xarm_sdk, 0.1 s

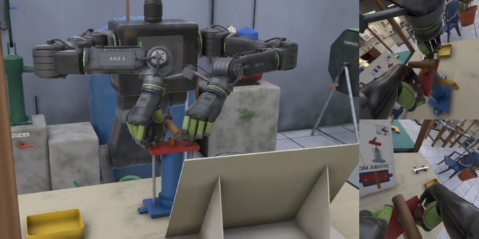R 527 -167 182, 3 20 -98, 52 -84 -15, 4, tips 17 33 107, 18 61 108, 6 43 74, -10 40 65, -22 39 59. L 534 -67 183, -1 -20 -98, -64 75 -15, 4, tips 17 -33 106, 18 -60 108, 7 -43 74, -10 -41 66, -21 -39 59. Base. Camera 1591 -519 612, -89 35 -30, 36 93 1
right.set_servo_cartesian([526.5, -166.8, 181.6, -171.1, -7.1, 30.5])
right.set_gripper_position(36)
right.move_thumb(17.0, 32.7, 106.7)
right.move_index(18.0, 60.5, 108.0)
right.move_middle(6.1, 43.1, 73.9)
right.move_ring(-9.9, 39.8, 65.5)
right.move_little(-21.6, 39.1, 59.4)
left.set_servo_cartesian([533.5, -67.4, 182.7, -171.4, -8.0, -140.7])
left.set_gripper_position(34)
left.move_thumb(17.5, -32.9, 106.4)
left.move_index(18.4, -60.5, 107.7)
left.move_middle(6.6, -43.1, 73.6)
left.move_ring(-9.7, -40.7, 65.5)
left.move_little(-21.1, -39.4, 59.2)
base.move(0.0, 0.0, 0.0)

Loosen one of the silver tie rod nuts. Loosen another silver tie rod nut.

right.set_servo_cartesian([525.9, -166.5, 182.3, -170.5, -5.3, 23.0])
right.set_gripper_position(41)
right.move_thumb(17.5, 30.5, 106.2)
right.move_index(18.4, 57.4, 107.9)
right.move_middle(6.1, 43.2, 74.2)
right.move_ring(-9.9, 40.6, 64.9)
right.move_little(-21.4, 38.9, 59.8)
left.set_servo_cartesian([533.7, -67.3, 182.9, -171.1, -8.2, -141.8])
left.set_gripper_position(6)
left.move_thumb(17.5, -34.0, 106.3)
left.move_index(18.3, -55.7, 107.8)
left.move_middle(6.1, -43.2, 73.6)
left.move_ring(-9.8, -40.7, 65.6)
left.move_little(-21.7, -39.5, 58.5)
base.move(0.1, -0.1, 0.0)
